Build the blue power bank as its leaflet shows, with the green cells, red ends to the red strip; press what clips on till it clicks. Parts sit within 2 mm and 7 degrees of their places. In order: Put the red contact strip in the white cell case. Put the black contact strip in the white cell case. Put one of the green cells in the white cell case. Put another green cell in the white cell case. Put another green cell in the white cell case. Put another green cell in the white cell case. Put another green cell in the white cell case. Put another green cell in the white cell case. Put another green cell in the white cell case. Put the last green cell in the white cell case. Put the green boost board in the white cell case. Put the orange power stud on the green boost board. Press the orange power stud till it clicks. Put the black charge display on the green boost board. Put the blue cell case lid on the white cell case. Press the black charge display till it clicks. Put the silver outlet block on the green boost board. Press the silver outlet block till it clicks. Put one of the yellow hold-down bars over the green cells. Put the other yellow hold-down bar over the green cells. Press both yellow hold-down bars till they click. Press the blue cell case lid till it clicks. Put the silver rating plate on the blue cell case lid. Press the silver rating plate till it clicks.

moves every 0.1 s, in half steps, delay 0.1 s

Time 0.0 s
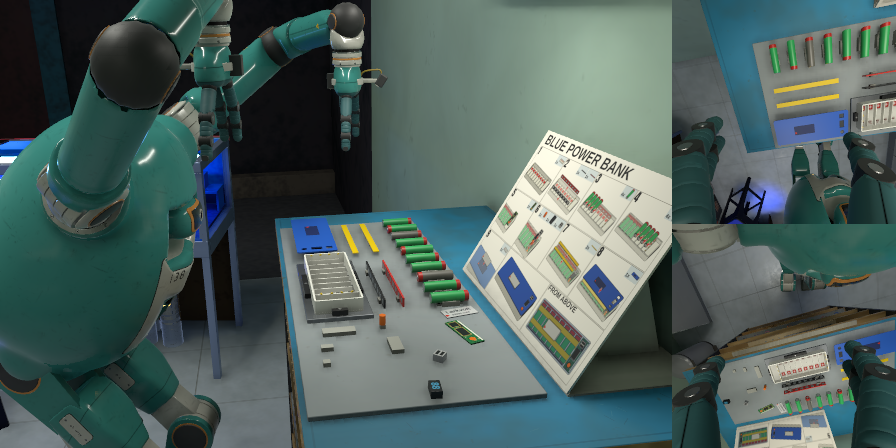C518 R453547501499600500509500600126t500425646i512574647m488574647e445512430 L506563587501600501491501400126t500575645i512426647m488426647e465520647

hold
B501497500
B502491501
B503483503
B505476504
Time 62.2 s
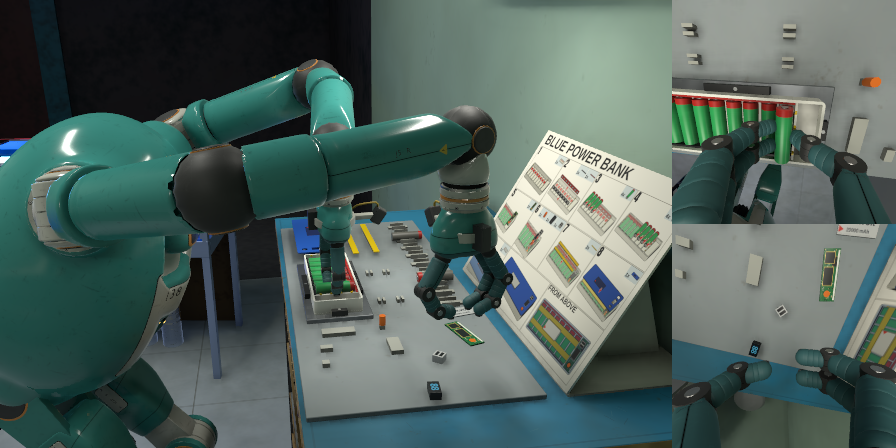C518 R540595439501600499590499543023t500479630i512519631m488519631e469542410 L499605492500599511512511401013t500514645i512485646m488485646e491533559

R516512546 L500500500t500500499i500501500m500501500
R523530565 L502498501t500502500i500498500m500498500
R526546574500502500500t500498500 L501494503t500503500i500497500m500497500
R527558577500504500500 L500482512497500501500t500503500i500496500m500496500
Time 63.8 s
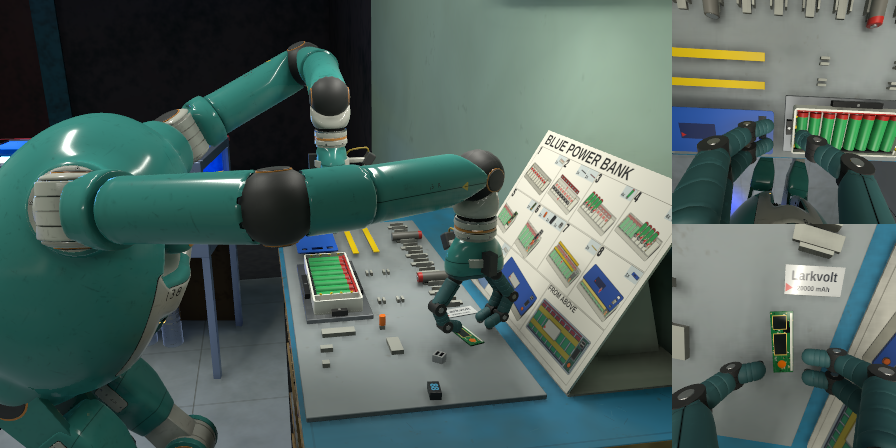C518 R548614465500600501592500540034t500474630i512525631m488525631e482553427 L498594539501600500512500401023t500520645i512481647m488481647e483527611

hold
R499510502500504500500
R499520502
R499522502501502503500 L501500498
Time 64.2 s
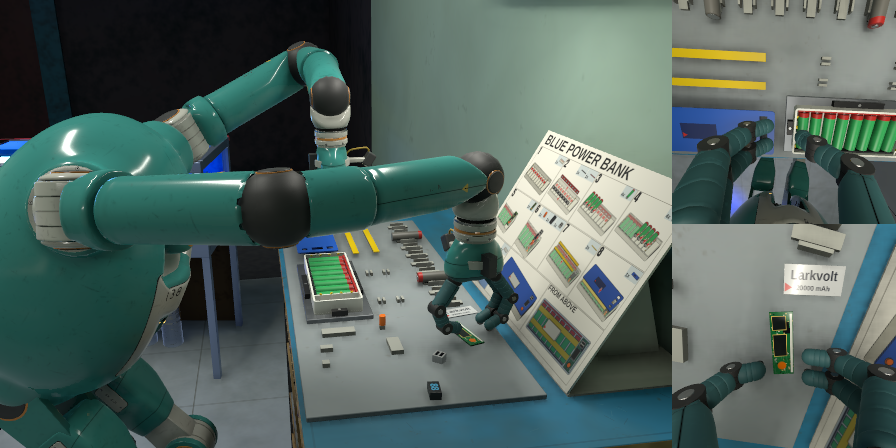C518 R548616465500600501592500538034t500474630i512525631m488525631e482554427 L498594539501600500512500401023t500520645i512481647m488481647e483527611

R500518500
R500510500500502500500
hold
hold
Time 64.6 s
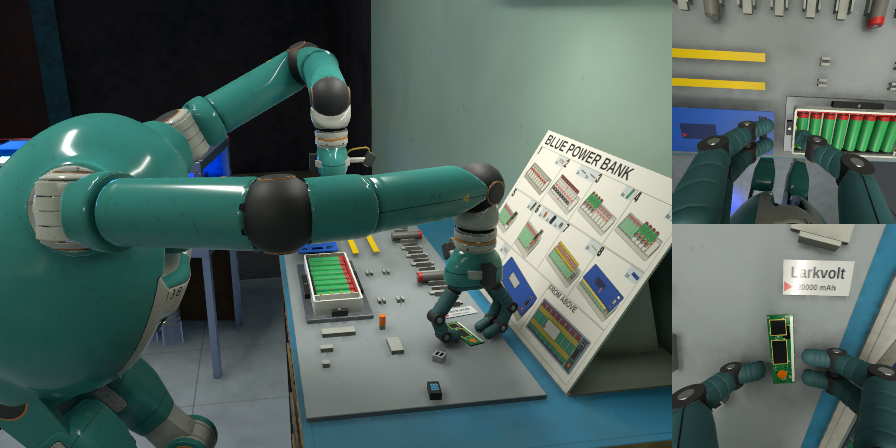C518 R548618465499600501593501537034t500474630i512525631m488525631e483555427 L498594539501600500512500401023t500520645i512481647m488481647e483527611

Rt500506500i500496500m500496500
Rt500507500i500495500m500495500
Ri500495500m500495500
Ri500495500m500495500
Ri500495500m500495500
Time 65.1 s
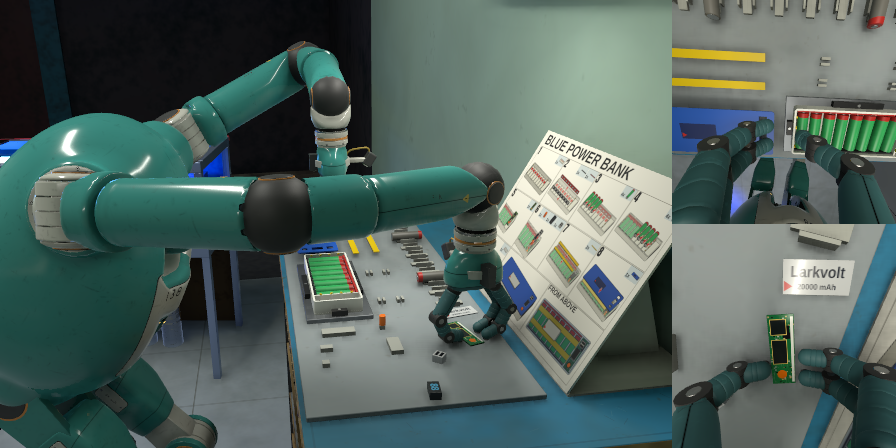C518 R548618465499600501593501537024t500480630i512520631m488520631e483555427 L498594539501600500512500401023t500520645i512481647m488481647e483527611

Rt500501500i500495500m500495500
Rt500503500i500495500m500495500
Rt500503500i500495500m500495500
Rt500500499i500499499m500499499
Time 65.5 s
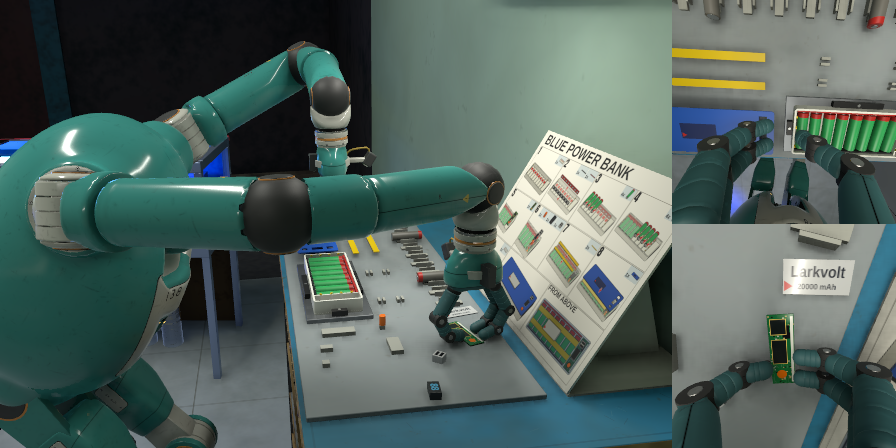C518 R548618465499600501593501537018t500481630i512516631m488516631e483555427 L498594539501600500512500401023t500520645i512481647m488481647e483527611

Rt500502497i500498498m500498498
Rt500503497i500497498m500497498
R500498500t500505498i500496499m500496499
R497492501498504499500e498488499
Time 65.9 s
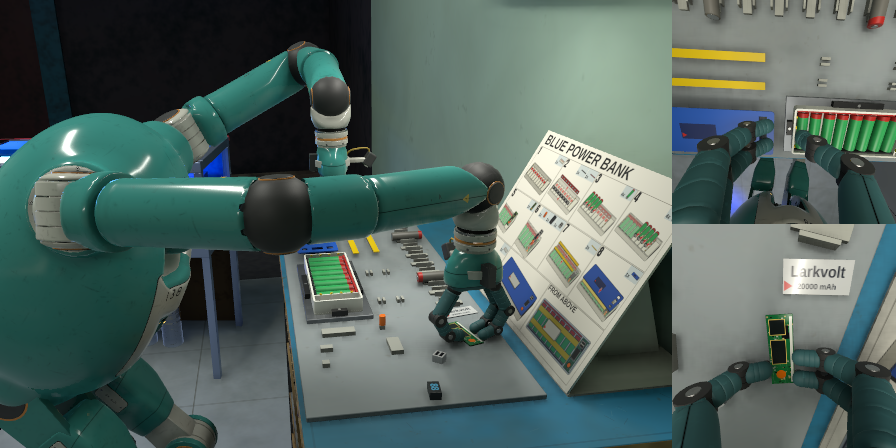C518 R548618465499600501593501537018t500480629i512516630m488516631e483555427 L498594539501600500512500401023t500520645i512481647m488481647e483527611

R492486505495524497500e497480498
R479480510491548496500e497476498
R453472522485568497500m500496498e493468496
R426468533483578501500e490464494
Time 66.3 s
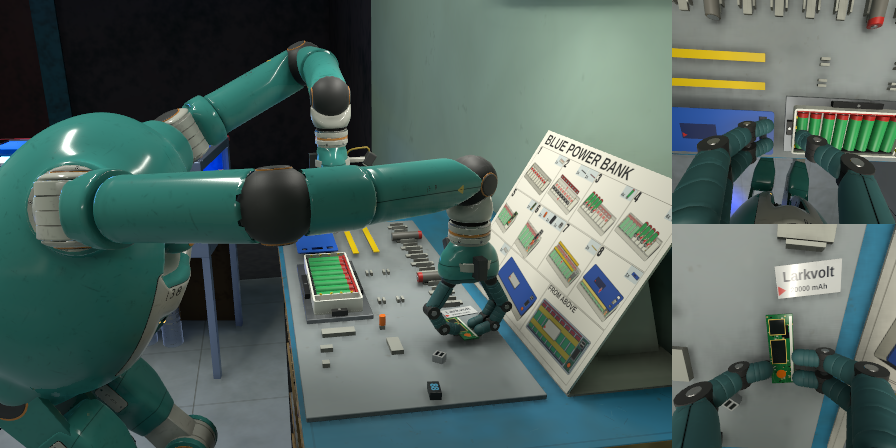C518 R544615466500600495599501513018t500480630i512515631m488515631e482550427 L498594539501600500512500401023t500520645i512481647m488481647e483527611

R407464540482582503500e492464497
R392464547482584505500e493464503 Le499498502
R385466550483584508500e496468509
R382472550485586512500e496472509
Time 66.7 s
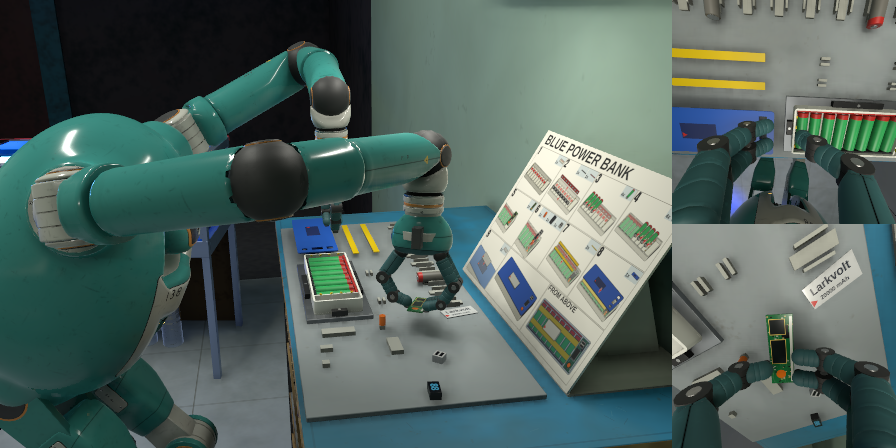C518 R523607475491598484589500454018t500480630i512515631m488515631e480542427 L498594539501600500512500401023t500520645i512481647m488481647e483527611

R388476549488590516500e498476511
R395482545488598519500e496484502
R422492533491590521500e494494491
R459502516496572517500
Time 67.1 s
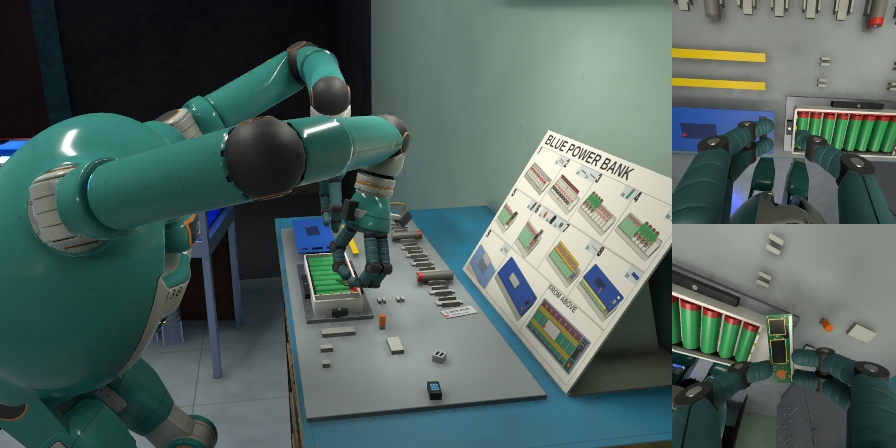C518 R498602486467594488534500406018t500480630i512515631m488515631e479538427 L498594539501600500512500401023t500520645i512481647m488481647e483527611

R484504506498544511500
R496504502498518506500
R499502502501504503500
hold
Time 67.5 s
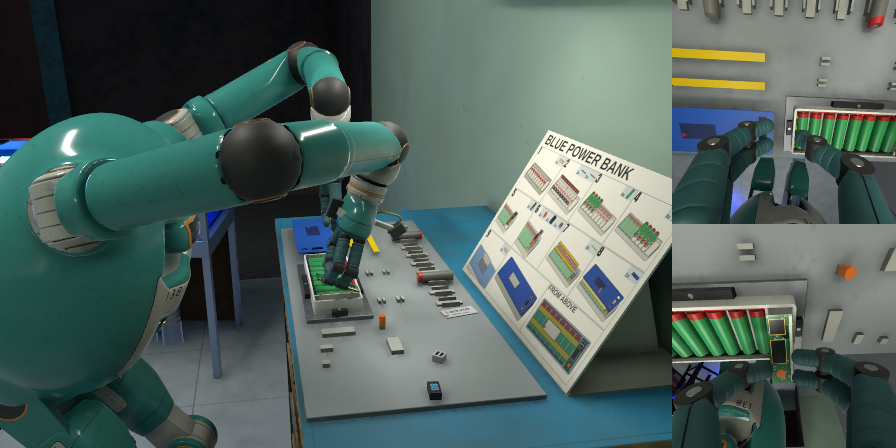C518 R495602486460592494514500401018t500480630i512515631m488515631e479539426 L498594539501600500512500401023t500520645i512481647m488481647e483527611

hold
R503504499
R503512499
R501518498502500501500
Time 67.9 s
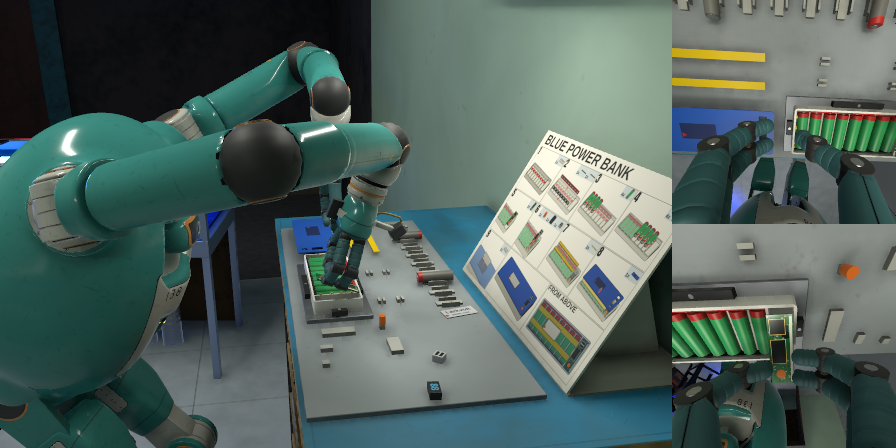C518 R496603486460592495514501401018t500480630i512515631m488515631e479540426 L498594539501600500512500401023t500520645i512481647m488481647e483527611

R501518498
R501514498
R501512498
R500510500t500505498i500494497m500498499
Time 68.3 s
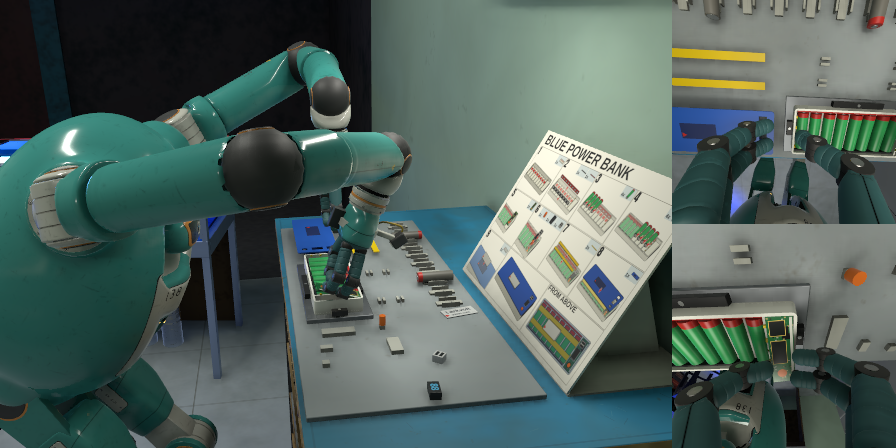C518 R496607486460592496514501401016t500481630i512516632m488512630e479541425 L498594539501600500512500401023t500520645i512481647m488481647e483527611

hold
hold
Lt500499500i500501500m500501500
R501498498t500502499i500497499 Lt500498499i500502499m500502499
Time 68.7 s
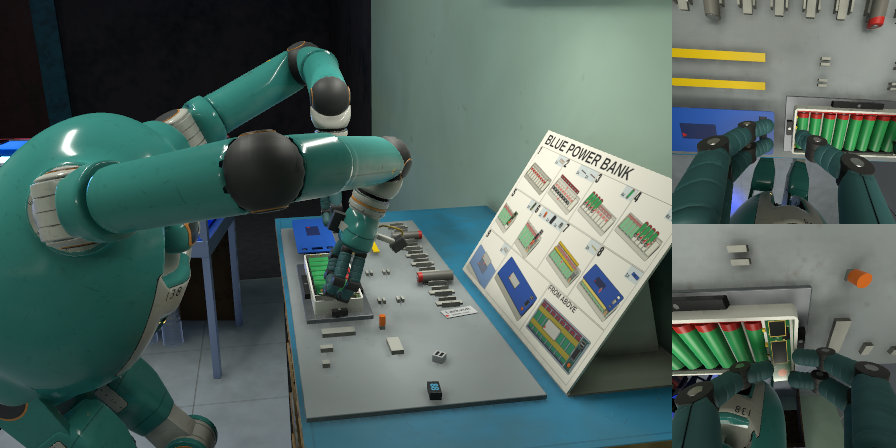C518 R496607486460592496514501401015t500481630i512516632m488511629e479542425 L498594539501600500512500401023t500520645i512481647m488481647e483527611

Rt500499500i500501500m500501500 Lt500494499i500505499m500504499
R500496500t500498500i500502500m500502500 Lt500499500i500501500m500501500
R501496498500496500500t500497500i500504500m500504500 Lt500496499i500503499m500503499
R505490492500480496500t500495500i500506500m500508501 Lt500499500i500501500m500501500
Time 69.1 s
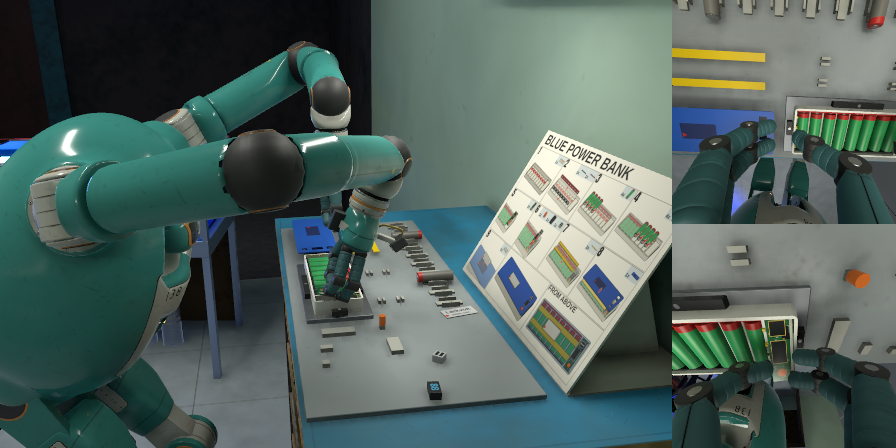C518 R496607486460592495514501401017t500480630i512517632m488512629e479541425 L498594539501600500512500401017t500517645i512484646m488483646e483527611

R511482479503462492500t500498499i500504499m500508501 Lt500495499i500504499m500503499
R529474447506444487500m500506501 Lt500500501i500500501m500500501
R548470414506432483500 L500500496t500502501i500499501
R556470398508434484500e462486447 L508496469
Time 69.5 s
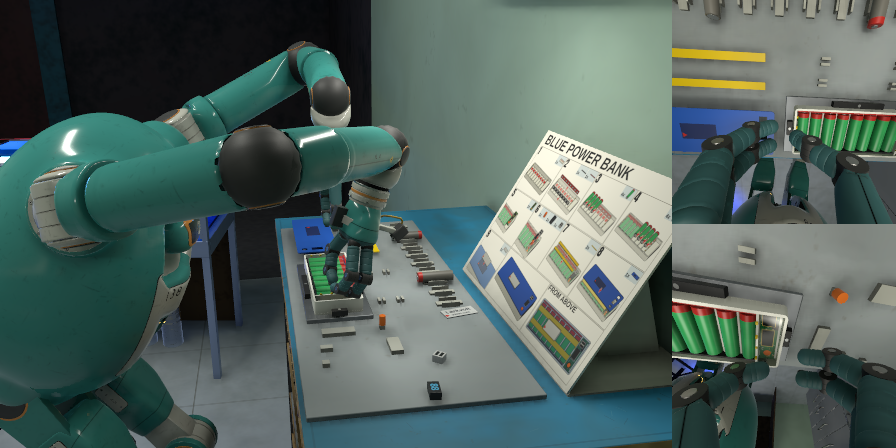C518 R501603478470595487546502411026t500477629i512521631m488520630e476539420 L498594539501600500512500401013t500515645i512486646m488485646e483527611

R558474395509440487500e459492445 L516492439
R562478392509444489500e460498448 L523498408
R560480391510448492500e461500454 L529508388
R559480393512448493500 L533514378
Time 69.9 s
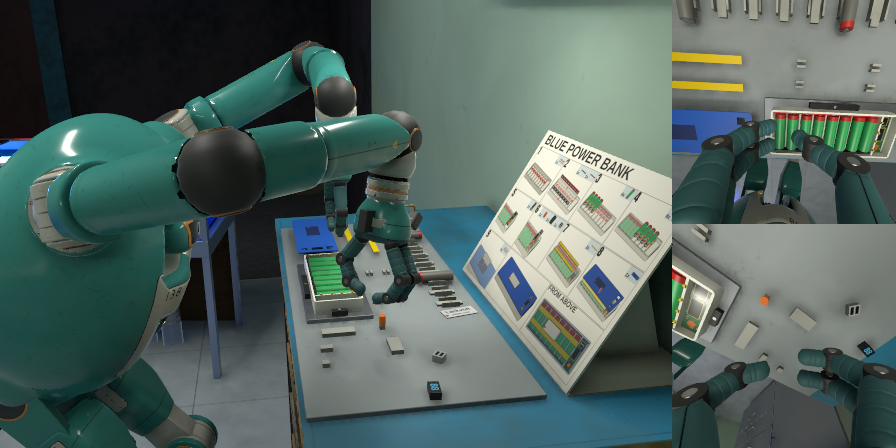C518 R514597454487598484580501439026t500478629i512521631m488520630e467538409 L502593523501600500512500401016t500517645i512485647m488484647e490527593

R559486393512444493500 L533518378500498500500
R562488392514434493500 L532518380e511520376
R557492396516428494500 L532522380e500524374
R540500426517434496500 L533524378
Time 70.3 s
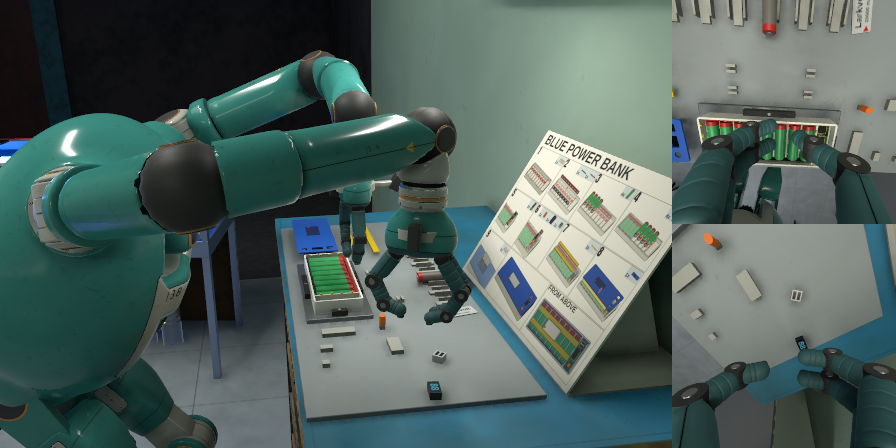C518 R528594431497600492598501480026t500478629i512521631m488520630e461541403 L509597497501600501513501401016t500517645i512485647m488484647e492532565

R520506461513446499500 L531528385
R509504487506468499500 L525528409
L517526437
L509514470
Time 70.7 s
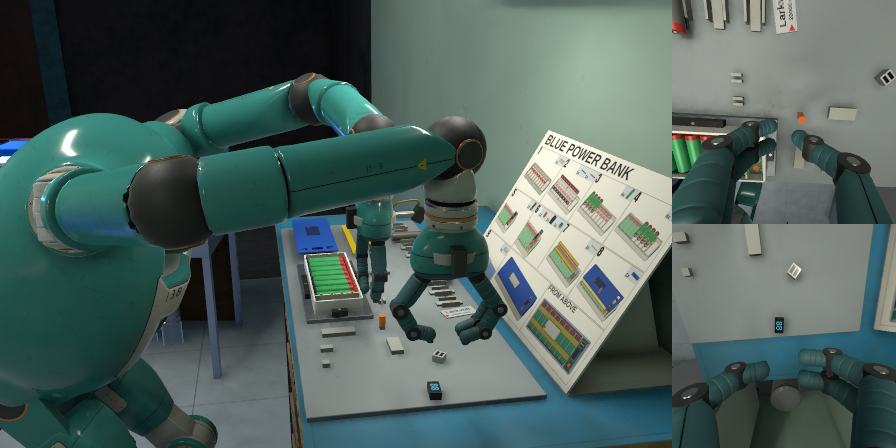C518 R532595423500600500599500512026t500478629i512521631m488520630e460543401 L515602475500600501513501401016t500517645i512485647m488484647e488541542

L503504492
hold
hold
L502510501
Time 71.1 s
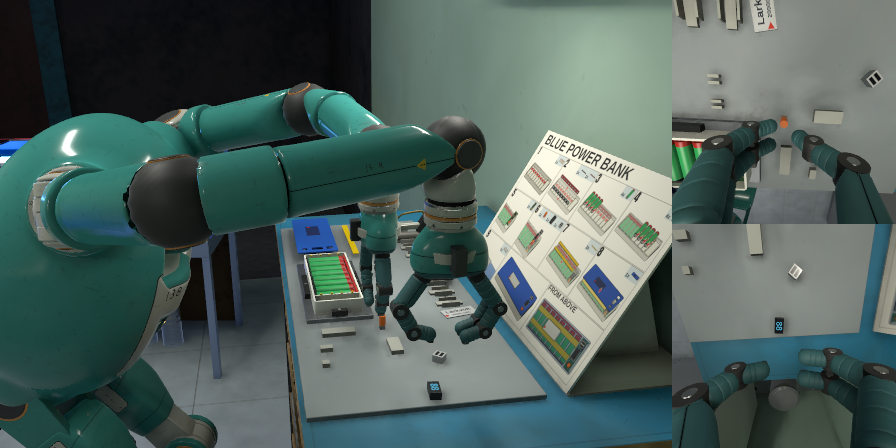C518 R532595423500600499599500512026t500478629i512521631m488520630e460543401 L516604473501600501513501401016t500517645i512485647m488484647e488542541

L500522500
L500524500
L500520500
hold
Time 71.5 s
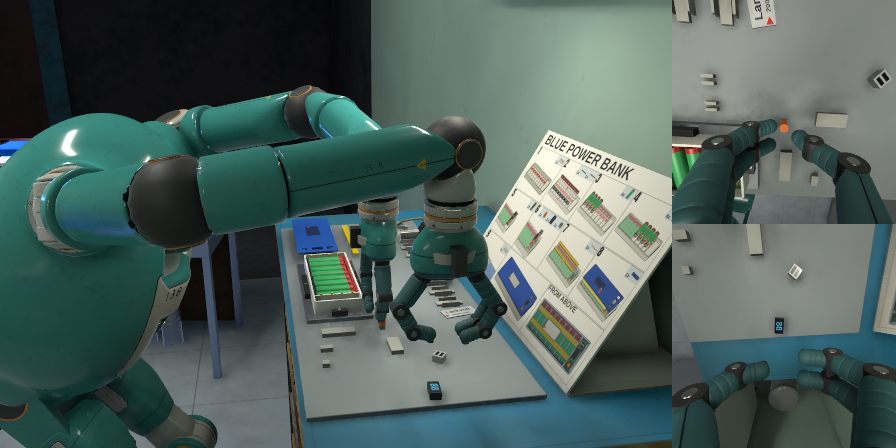C518 R532595423500600499599500512026t500478629i512521631m488520630e460543401 L516608472501600500513500401016t500517645i512485647m488484647e488544541

L500504500
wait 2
Lt500495500i500505500m500505500
hold
Lt500495500i500505500m500505500
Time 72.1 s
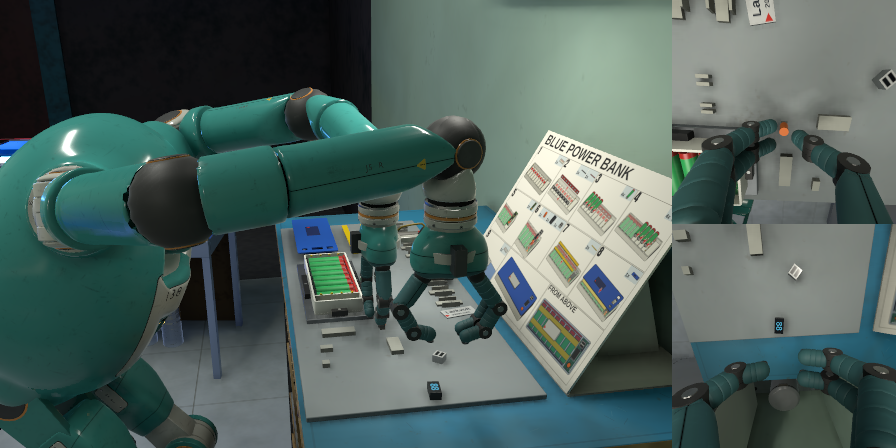C518 R532595423500600499599500512026t500478629i512521631m488520630e460543401 L516609472501600501513500401012t500515645i512486647m488486647e488544541

Lt500495500i500505500m500505500
Lt500495500i500505500m500505500
Lt500501500i500501500m500505500
Lt500498499i500503499m500501499
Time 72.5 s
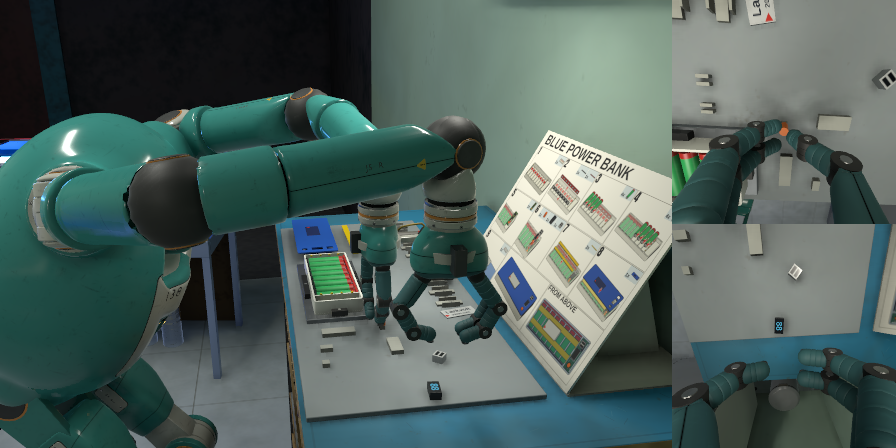C518 R532595423500600499599500512026t500478629i512521631m488520630e460543401 L516608472501600501513500401003t500511646i512490648m488492647e488544541

Lt500495498i500505498m500502499
L495492504t500494498
L485476509m500502499
L466464519
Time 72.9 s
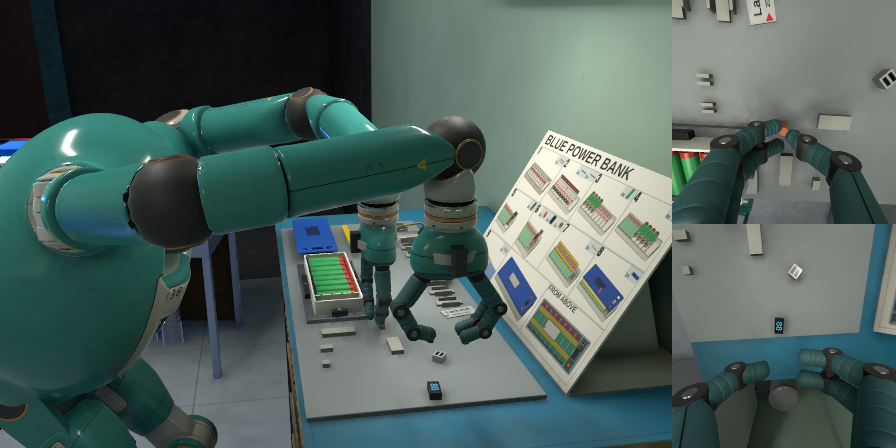C518 R532595423500600499599500512026t500478629i512521631m488520630e460543401 L514606473501600500513500401001t500510645i512490647m488494646e489542543

L443462533i500506498
L428466542
L420474546
L429490540
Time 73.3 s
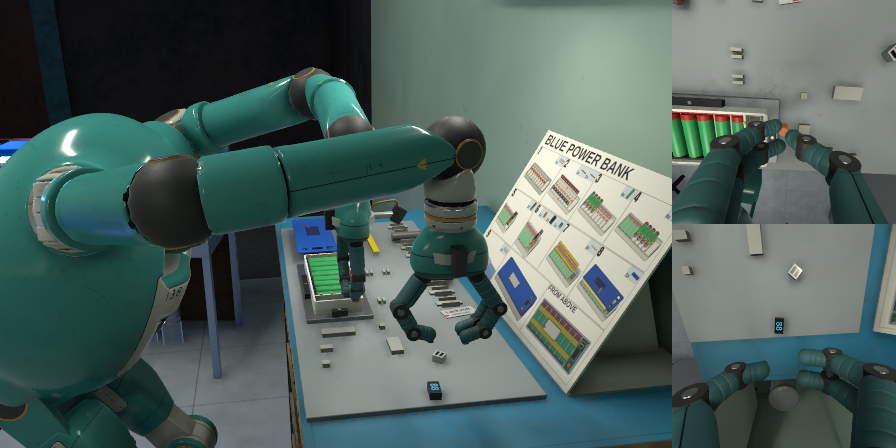C518 R532595423500600499599500512026t500478629i512521631m488520630e460543401 L502600480502600500513500401000t500510645i512490647m488495645e490532555

L448508529e499480523
L470514517e499488513
L487508506e501500506
hold
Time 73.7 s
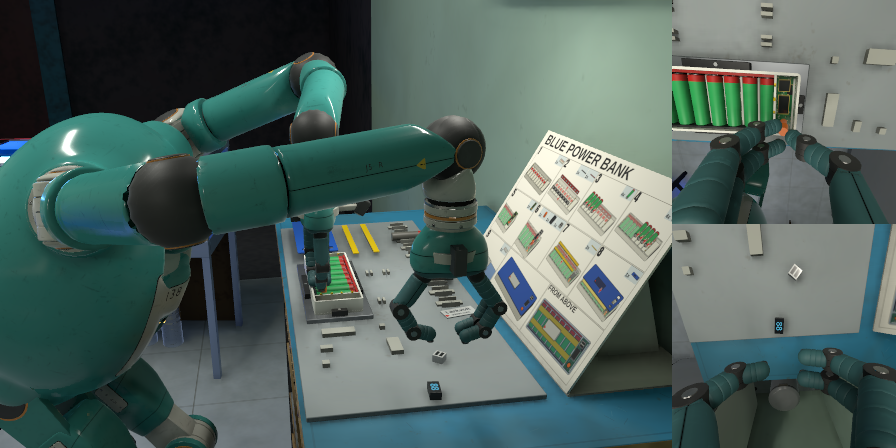C518 R532595423500600499599500512026t500478629i512521631m488520630e460543401 L492601486502600500513500401000t500510645i512490647m488495645e490530559

L500500500
hold
R500508504t500503500i500499499 L503504499
R496526514502500501500t500505499i500497499m500498500 L504510498
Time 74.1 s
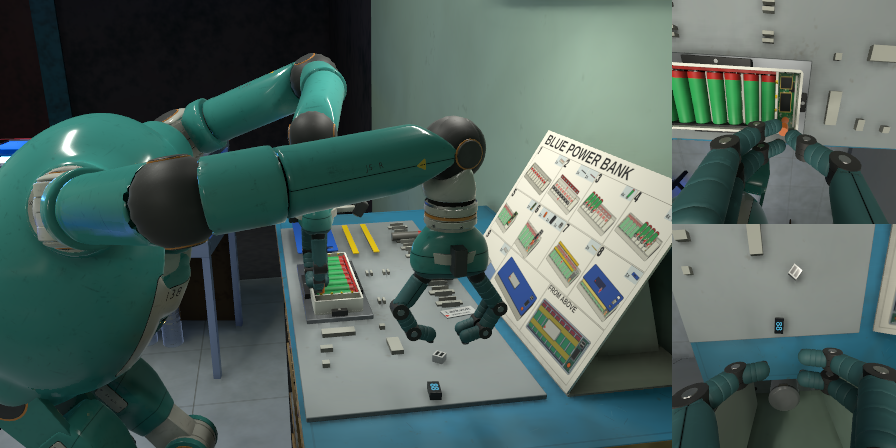C518 R532595423500600499599500512026t500478629i512521631m488520630e460543401 L492601486502600500513500401000t500510645i512490647m488495645e490530559

R493546522t500502500i500499500m500500501 L504514498
R490562527t500502500i500498500m500499500 L501514498
R491562525501500498500t500503499i500498499m500498499 L500510500
R494552517e498510496
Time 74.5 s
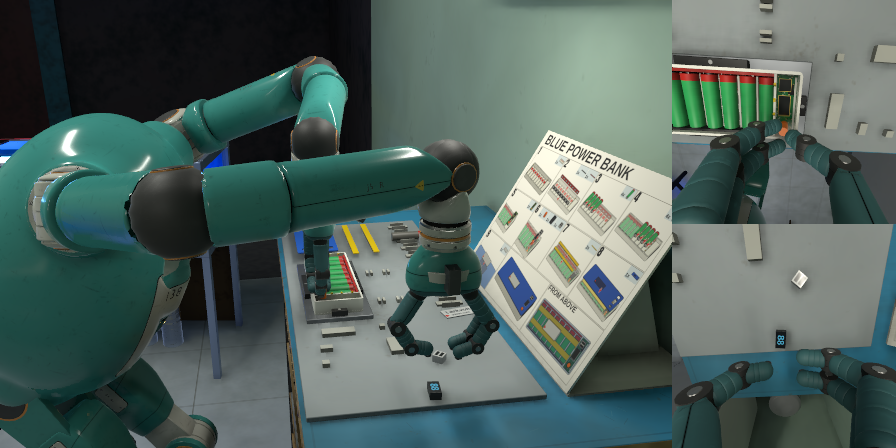C518 R531606428499600500599501512021t500481629i512519630m488520630e460547400 L493604486501600500513500401000t500510645i512490647m488495645e491532558

R496532509t500498500i500500501m500500501
R498512503t500499500i500499500m500499500
R500504500502500501500t500498501i500500501m500500501
Rt500499501
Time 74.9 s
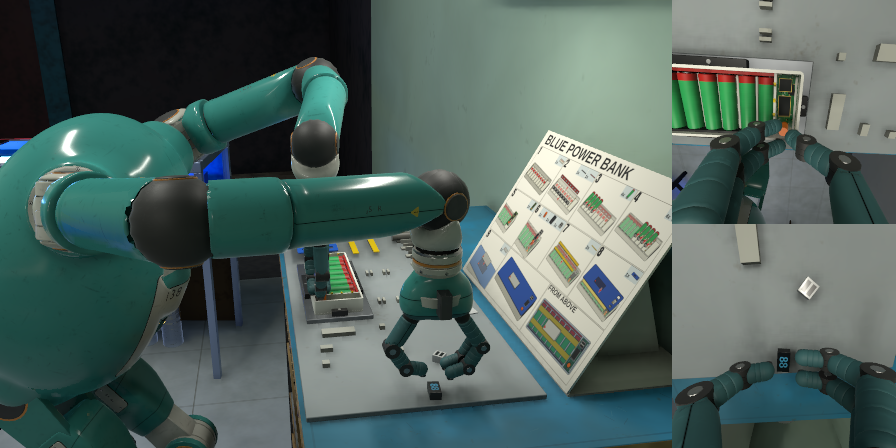C518 R530612430500600501599500512020t500482628i512518630m488518630e460548400 L493604486501600500513500401000t500510645i512490647m488495645e491532559

R500500500
Lt500498499i500503499
Lt500499500i500501500
Lt500502500i500498500m500498500
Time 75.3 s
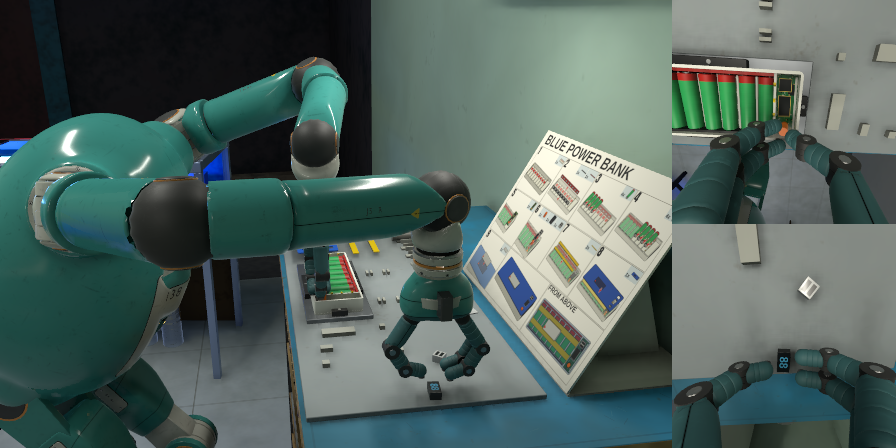C518 R530612430500600501599500512021t500481629i512518631m488518631e460548400 L493604486501600500513500401001t500510645i512489648m488495645e491532559

Lt500503500i500497500m500497500
Lt500504499i500496499m500495500
Lt500504500i500496500m500495500
Li500498500m500495501
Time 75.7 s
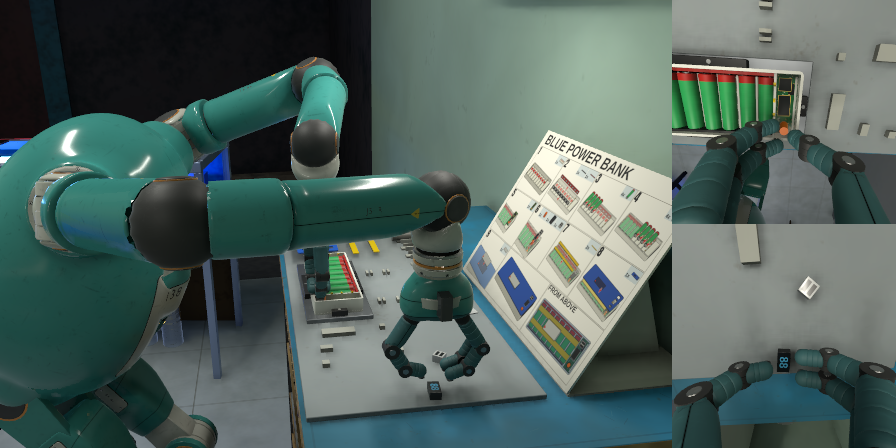C518 R530612430500600501599500512021t500481629i512518631m488518631e460548400 L493604486501600500513500401009t500514645i512486647m488491645e491532559

Li500499499m500496501
R501504498500504500500 L500494500i500500499m500497501
R500508496500508500500 L500486500m500497501
R500512496500510500500 L502484508
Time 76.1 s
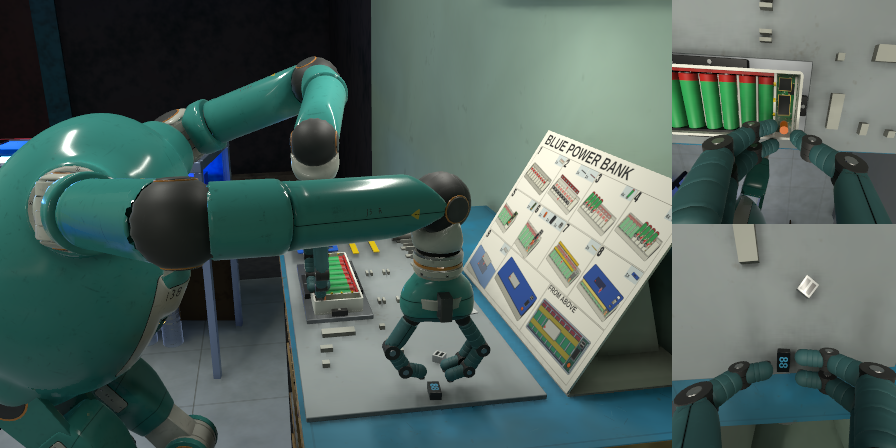C518 R530612430500600501600500509021t500481629i512518631m488518631e460548400 L493602486501600500513500401012t500515645i512485647m488487646e491531559

R502514494500512500500 L504492524i500501500
R500514496500510500500 L504502527
R499512497 L502508516
L501512503
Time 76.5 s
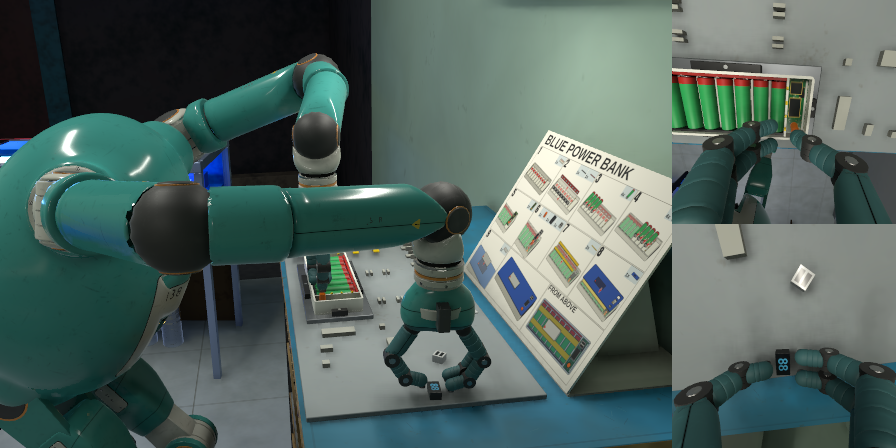C518 R530615429500600501600500502021t500481629i512518631m488518631e460549400 L494602490501600500513500401013t500515645i512486647m488486647e491531563

R500502500 L498514499
L500516500
L499520502
L499522502t500503501
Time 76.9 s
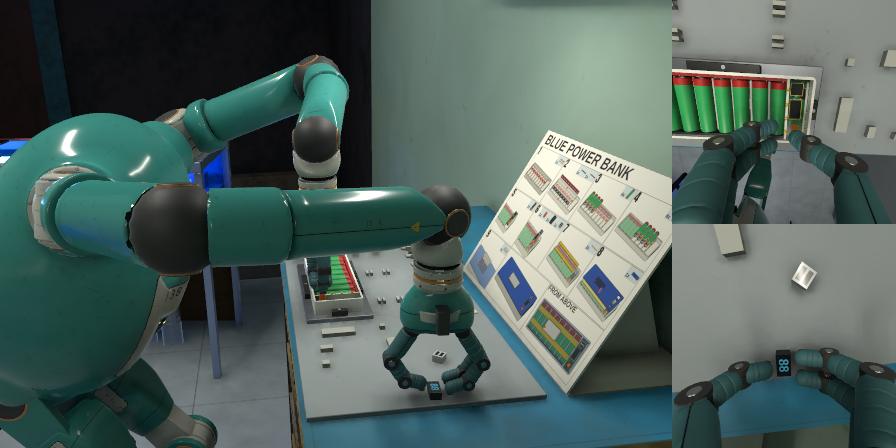C518 R530615429500600501600500502021t500481629i512518631m488518631e460549400 L494603489502600499513499401011t500513644i512486647m488486647e492531563

hold
Lt500505503
hold
Lt500506504
L500502500500500500500t500507504
hold
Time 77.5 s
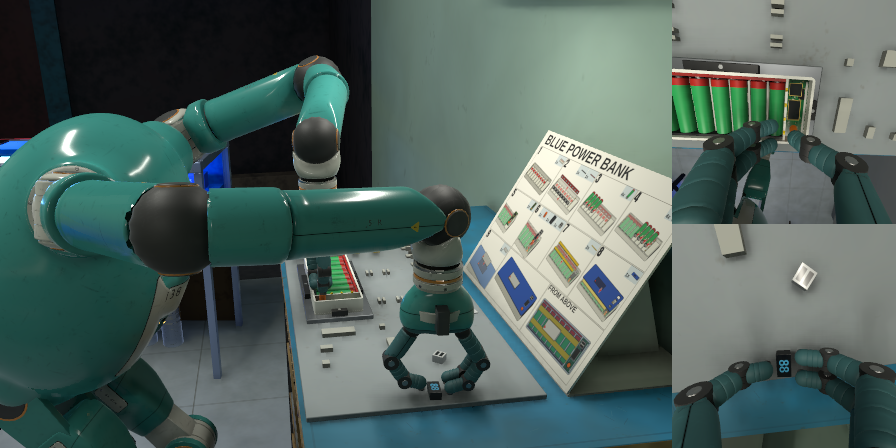C518 R530616429500600501600500502021t500481629i512518631m488518631e460549400 L494603489502600498513498401011t500514645i512486647m488486647e492531563

L501504498t500507503
hold
L500500500500500500500
hold
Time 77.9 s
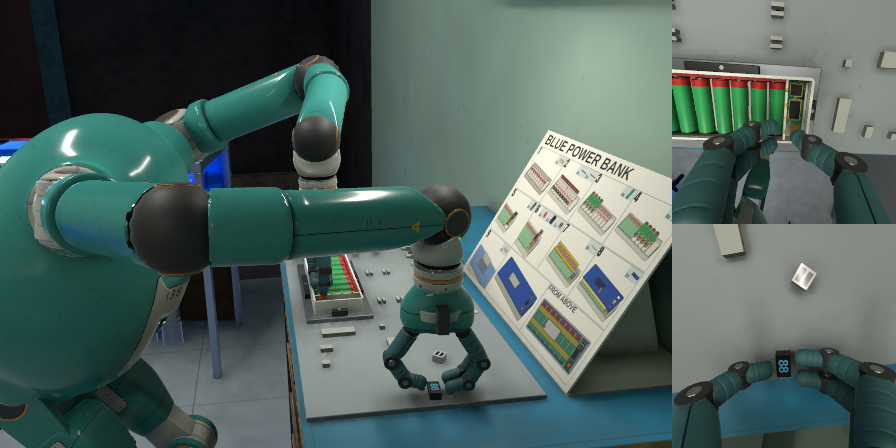C518 R530615429500600501600500502021t500481629i512518631m488518631e460549400 L494603489502600498513498401013t500516646i512486647m488486647e492531564

Lt500502500
Lt500497498
Lt500496498
Rt500503500i500497500m500497500 Lt500500499i500497500m500497500
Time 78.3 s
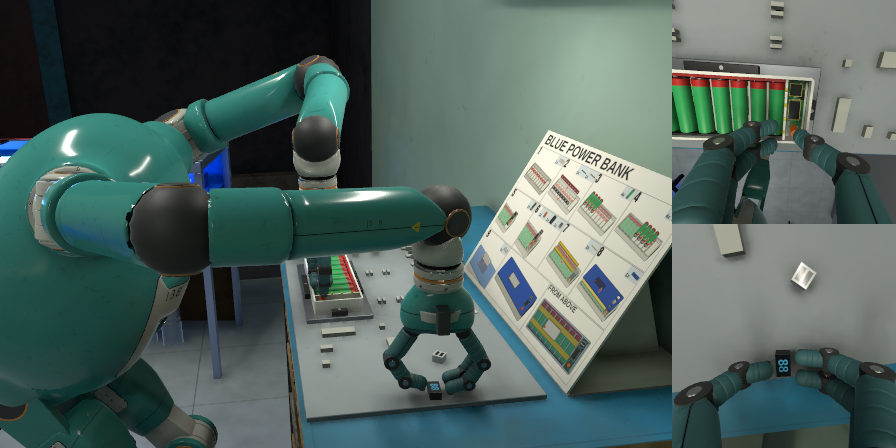C518 R530615429500600501600500502021t500481629i512518631m488518631e460549400 L494603489502600498513498401015t500517646i512486647m488486647e492531563

Rt500505500i500495500m500495500 Lt500510500i500488500m500488500
Ri500495500m500495500 Lt500518500i500480500m500481500
Rt500504500i500495500m500495500 Lt500524500i500475500m500475500
Rt500503500i500495500m500495500 Lt500527500i500472500m500472500
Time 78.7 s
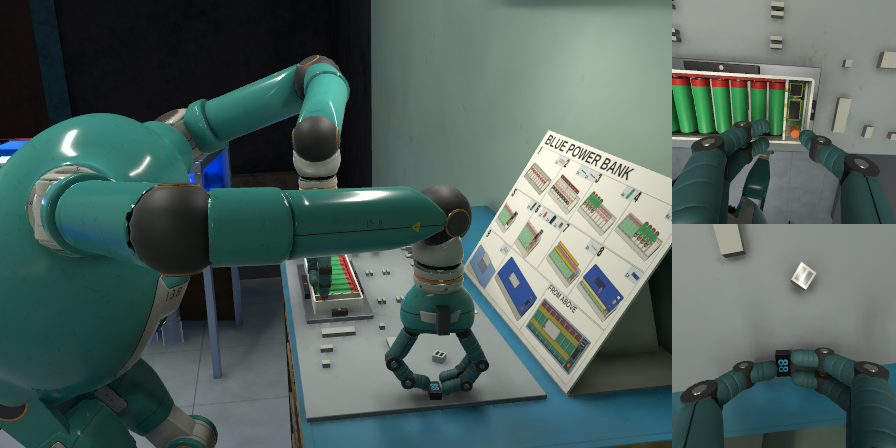C518 R530615429500600501600500502010t500486629i512513631m488513631e460549400 L494603489502600498513498401055t500537646i512465647m488465647e492531563

Rt500503500i500495500m500495500 Lt500521500i500478500m500478500
Rt500499499i500499499m500499499 Lt500513499
Rt500501498i500498498m500498498
Rt500502498
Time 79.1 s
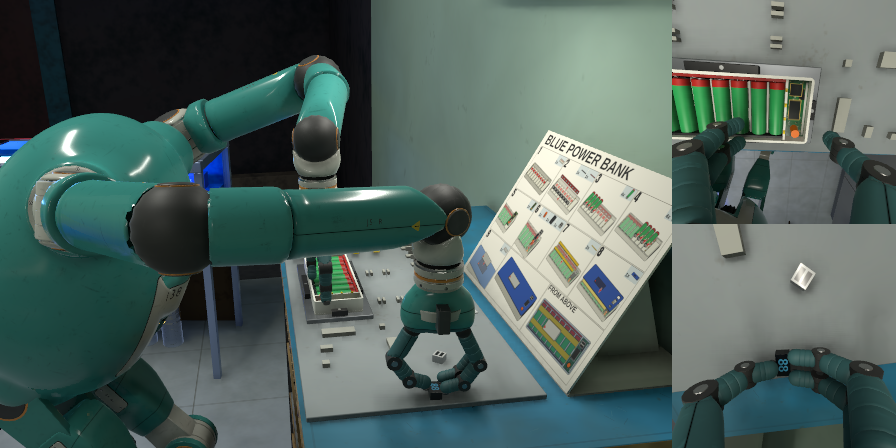C518 R530615429500600501600500502009t500485629i512512630m488512630e460549400 L494603489502600498513498401089t500554646i512448647m488448647e492531563

Rt500504498i500498499m500498499
hold
R500498500 L499496502503506502500
R500494500500498500500 L497490512505518503500
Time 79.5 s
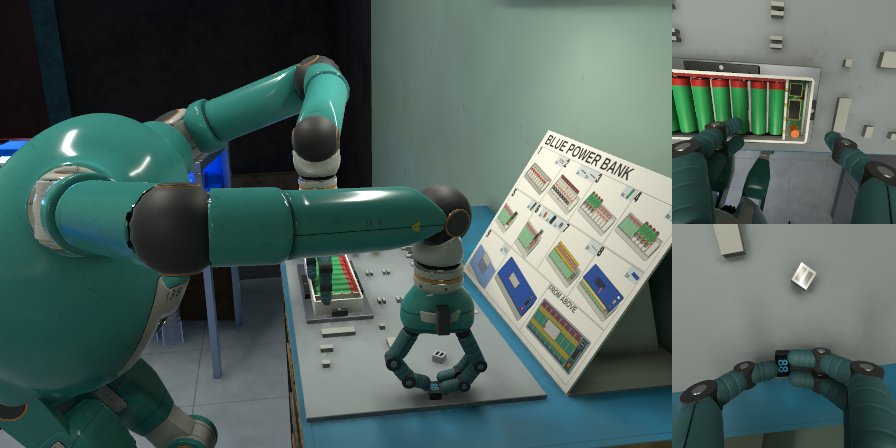C518 R530615429500600501600500502009t500486629i512512631m488512631e460549400 L494603489502600499512499401090t500554645i512447647m488447647e492531563

R495488508500480500500m500497499 L494486551502546501500
R488484523500456500500 L493484596500574500500
R472478555500436500500 L491486625498578499500
R456474583500426500500 L490492634500568500500e491500632
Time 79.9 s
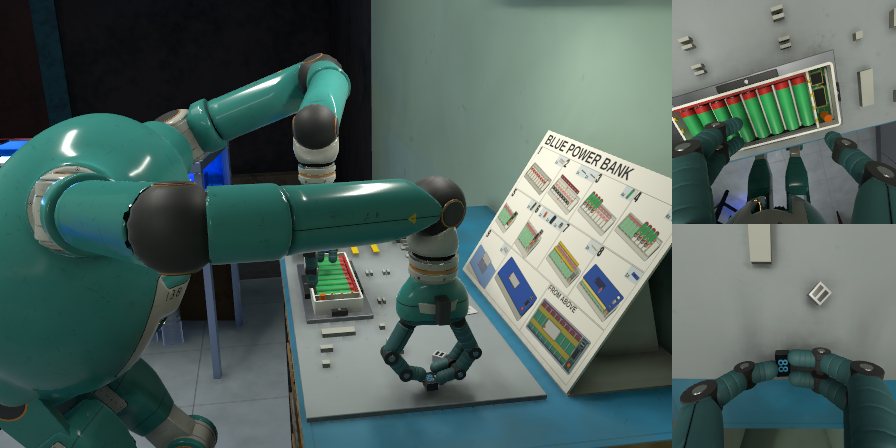C518 R527612435500600501595500531009t500486629i512512631m488512631e460548399 L492600507501600499467500406090t500554645i512447647m488447647e493532581

R447476597499430502500 L489498636500560500500e477502635
R445480600499436502500 L489502636500556500500e466510638
R446484603502440501500 L489502636500556500500e453516636
R446486603502444501500 L491504637500558500500e437518631
